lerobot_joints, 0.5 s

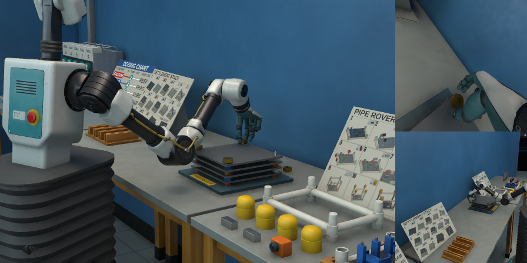R joints 51 17 86 17 -92 -1, 640 -344 107, 0 0 -100, 100 0 0, 45, tips 15 13 124, 24 73 126, 7 74 125, -10 40 66, -21 39 60. Torso joints 240. Base. Camera -1244 -1319 615, 83 52 -22, 53 -85 0
{"j1.pos": 50.6, "j2.pos": 17.3, "j3.pos": 86.2, "j4.pos": 17.2, "j5.pos": -92.2, "j6.pos": -1.0, "grip.pos": 47, "thumb_x.pos": 15.5, "thumb_y.pos": 13.3, "thumb_z.pos": 124.4, "index_x.pos": 23.8, "index_y.pos": 73.4, "index_z.pos": 125.8, "middle_x.pos": 6.7, "middle_y.pos": 73.9, "middle_z.pos": 125.4, "ring_x.pos": -9.7, "ring_y.pos": 40.4, "ring_z.pos": 66.2, "little_x.pos": -21.5, "little_y.pos": 38.6, "little_z.pos": 59.9, "t1.pos": 239.8, "forward.pos": 0.0, "left.pos": 0.0, "turn_left.pos": 0.0}

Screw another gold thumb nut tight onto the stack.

{"j1.pos": 49.2, "j2.pos": 18.0, "j3.pos": 88.7, "j4.pos": 17.9, "j5.pos": -93.3, "j6.pos": -0.3, "grip.pos": 37, "thumb_x.pos": 15.1, "thumb_y.pos": 13.4, "thumb_z.pos": 124.4, "index_x.pos": 23.8, "index_y.pos": 63.1, "index_z.pos": 125.8, "middle_x.pos": 6.7, "middle_y.pos": 64.4, "middle_z.pos": 125.5, "ring_x.pos": -9.8, "ring_y.pos": 40.7, "ring_z.pos": 66.1, "little_x.pos": -21.3, "little_y.pos": 38.6, "little_z.pos": 59.9, "t1.pos": 239.8, "forward.pos": 0.1, "left.pos": -0.1, "turn_left.pos": 0.0}
